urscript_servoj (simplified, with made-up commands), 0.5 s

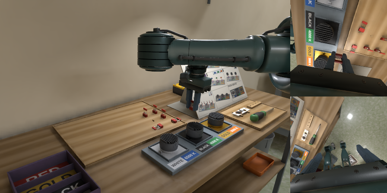R joints 117 36 -92 105 -65 98 -109, 399 -119 312, 0 0 -100, 0 -100 0, 110. L joints 87 95 -96 126 -96 82 -15, 306 405 100, 1 1 -100, 72 70 1, 21. Torso joints 397. Base. Camera -494 521 447, 93 7 -37, 8 -100 1
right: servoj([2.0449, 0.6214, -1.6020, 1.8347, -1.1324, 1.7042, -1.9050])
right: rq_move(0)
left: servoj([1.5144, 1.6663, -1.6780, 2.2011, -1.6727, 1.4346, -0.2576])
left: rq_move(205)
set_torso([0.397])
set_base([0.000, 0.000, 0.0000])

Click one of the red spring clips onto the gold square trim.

left: servoj([1.4010, 1.5467, -1.7336, 2.3400, -1.8117, 1.3291, 0.0365])
left: rq_move(254)
set_base([0.000, 0.000, -0.0005])
